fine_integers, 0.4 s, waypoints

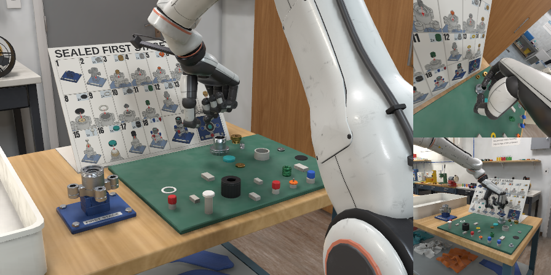R 720 -272 86, 0 1 -100, 34 -94 -1, 12, tips 24 43 154, 25 91 156, 9 62 106, -14 57 94, -31 55 84. Base. Camera -97 340 406, 75 -57 -32, -61 -79 0
72044,-27185,8564,-30843,-5360,-13,1240,2427,4255,15436,2476,9093,15638,895,6157,10551,-1408,5688,9423,-3067,5507,8423,0,0,0

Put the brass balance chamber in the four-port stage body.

74875,-35359,5150,-31253,-3530,-77,1238,2428,4282,15384,2395,9070,15625,890,6159,10565,-1412,5697,9445,-3037,5504,8418,22,60,-3
